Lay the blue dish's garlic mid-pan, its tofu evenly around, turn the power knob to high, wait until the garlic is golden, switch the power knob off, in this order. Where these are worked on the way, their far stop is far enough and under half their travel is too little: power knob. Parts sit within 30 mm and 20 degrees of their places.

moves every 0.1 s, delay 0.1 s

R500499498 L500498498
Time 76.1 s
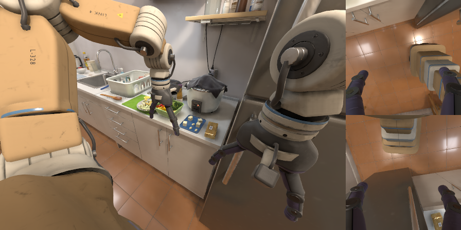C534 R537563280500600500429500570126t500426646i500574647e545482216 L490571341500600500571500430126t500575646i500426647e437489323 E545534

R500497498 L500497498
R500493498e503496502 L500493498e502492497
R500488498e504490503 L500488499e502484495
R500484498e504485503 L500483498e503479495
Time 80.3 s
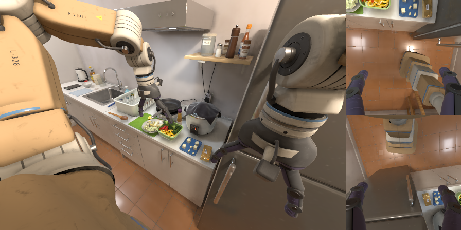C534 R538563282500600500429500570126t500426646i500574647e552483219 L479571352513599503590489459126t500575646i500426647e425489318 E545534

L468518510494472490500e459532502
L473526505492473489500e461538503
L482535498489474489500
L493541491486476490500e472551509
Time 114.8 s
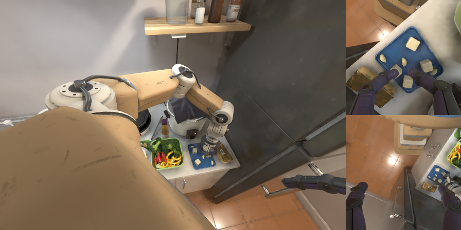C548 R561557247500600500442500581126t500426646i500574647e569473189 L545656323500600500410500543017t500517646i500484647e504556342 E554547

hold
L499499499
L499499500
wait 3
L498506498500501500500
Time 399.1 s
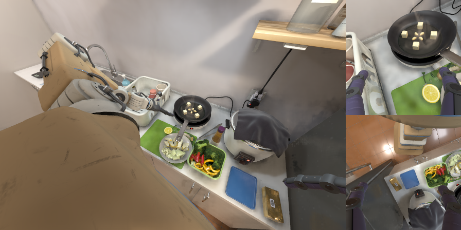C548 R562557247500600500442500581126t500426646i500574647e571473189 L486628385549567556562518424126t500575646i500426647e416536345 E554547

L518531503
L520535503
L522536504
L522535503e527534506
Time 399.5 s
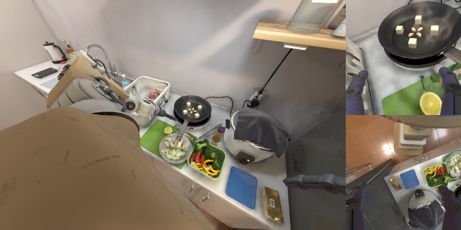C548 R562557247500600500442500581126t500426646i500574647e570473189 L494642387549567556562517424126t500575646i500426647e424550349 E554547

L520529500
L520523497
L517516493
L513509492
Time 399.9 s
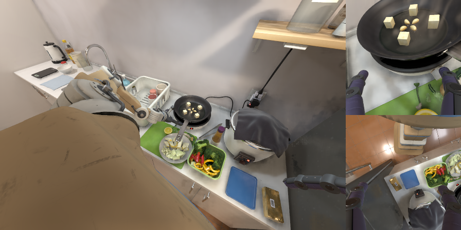C548 R562557247500600500442500581126t500426646i500574647e570473189 L503656387549567556562517424126t500575646i500426647e434563350 E554547

L505506495
L497505500
L493501502
L491497504
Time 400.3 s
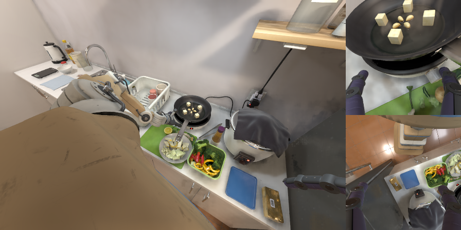C548 R562557247500600500442500581126t500426646i500574647e570473189 L506660386549567556562517424126t500575646i500426647e437567350 E554547

L489497504
L488499505t500497501
L488502505
L489506504t500495502
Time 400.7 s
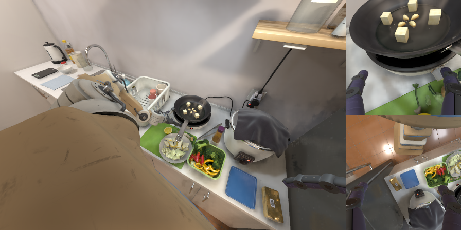C548 R562557248500600500442500581126t500426646i500574647e570473189 L503659389550567556563516424126t500578645i500426647e435565350 E554547

L490510503t500493502
L490513502t500492503
L489511502t500491504
L495498504t500497502
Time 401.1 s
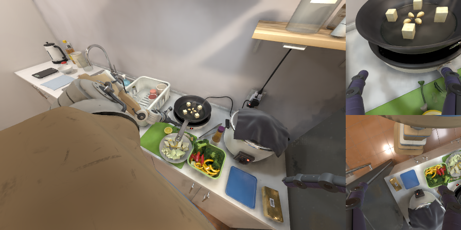C548 R562557248500600500442500581126t500426646i500574647e570473190 L499662391551567554563514423126t500575646i500426647e435566350 E554547

L503483497t500502500
L515477489t500503499
L523487485
L524501485t500501499
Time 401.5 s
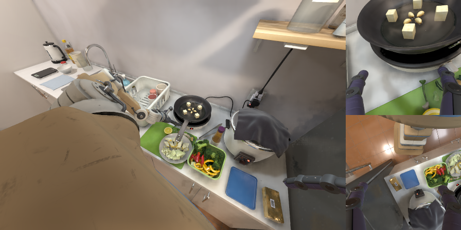C548 R562557247500600500442500581126t500426646i500574647e570473188 L501658389549567556562517424126t500573647i500426647e433563349 E554547

L513507491e513509501
L500506499
L493501503
L490497503
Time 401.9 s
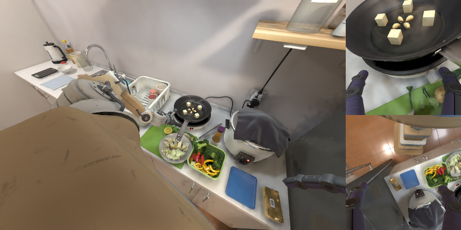C548 R562557248500600500442500581126t500426646i500574647e570473189 L506660386549567556562518424126t500575646i500426647e437567350 E554547

L489497504
L489500504
L488502505t500497502
L488506504
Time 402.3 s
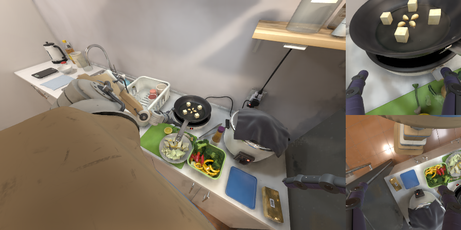C548 R562557248500600500442500581126t500426646i500574647e570473189 L503659389550567556563517424126t500578645i500426647e436565350 E554547

L489510503t500494503
L490513502t500491503
L489511502t500490504
L490504502t500492503
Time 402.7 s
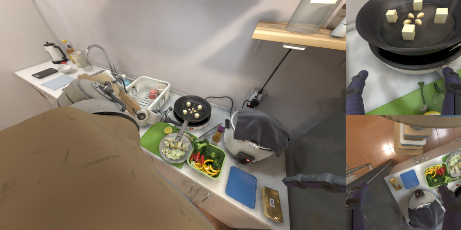C548 R562557248500600500442500581126t500426646i500574647e570473190 L500660391551566554563514424126t500578645i500426647e435565350 E554547

L490490497t500501500
L489483487t500503499
L486479481t500504498
L484479480t500502499
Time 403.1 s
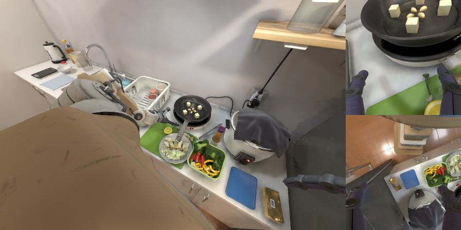C548 R562557247500600500442500581126t500426646i500574647e570473188 L495659389549567555562517424126t500572647i500426647e431563349 E554547

L485481482
L489484486
L494490491
hold
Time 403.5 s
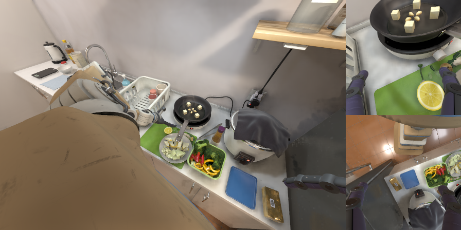C548 R562557248500600500442500581126t500426646i500574647e570473189 L489651382549567556562518424126t500575646i500426647e426556349 E554547

hold
hold
L498488499
L496478500
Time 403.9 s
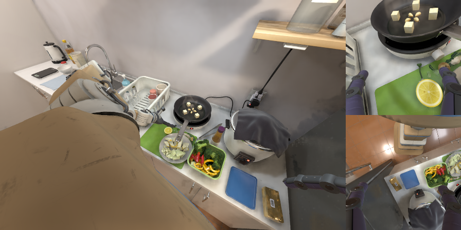C548 R562557247500600500442500581126t500426646i500574647e570473189 L489651381549567556562518424126t500575646i500426647e425556348 E554547

L495468501
L494463502
L494460503
L494462502
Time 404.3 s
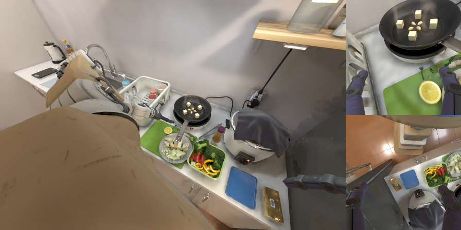C548 R562557247500600500442500581126t500426646i500574647e570473189 L487639382549567556563518424126t500575646i500426647e420545347 E554547

L495468501
L496477501
L498486500
hold
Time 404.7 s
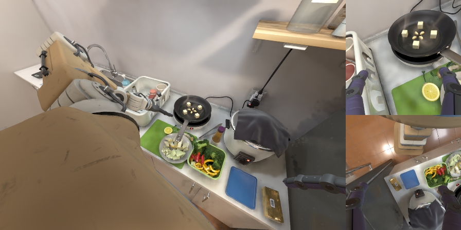C548 R562557247500600500442500581126t500426646i500574647e570473189 L485626384549567556562518424126t500575646i500426647e415533344 E554547

L500498499
hold
hold
hold
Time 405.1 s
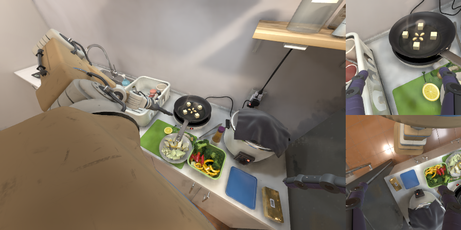C548 R562557247500600500442500581126t500426646i500574647e570473189 L485625384549567556562518424126t500575646i500426647e415532343 E554547

hold
hold
hold
hold
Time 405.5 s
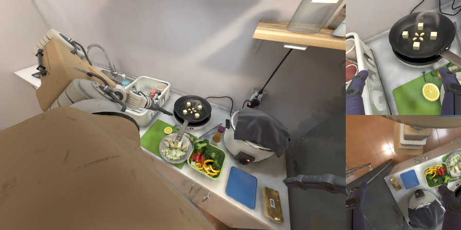C548 R562557247500600500442500581126t500426646i500574647e570473189 L485625384549567556562518424126t500575646i500426647e415532343 E554547

hold
hold
hold
hold
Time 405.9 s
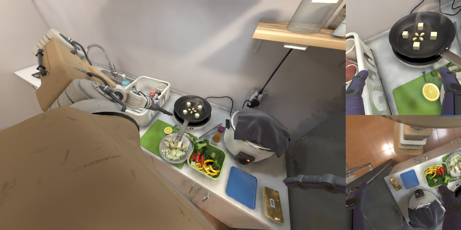C548 R562557247500600500442500581126t500426646i500574647e570473189 L485625384549567556562518424126t500575646i500426647e415532343 E554547

done
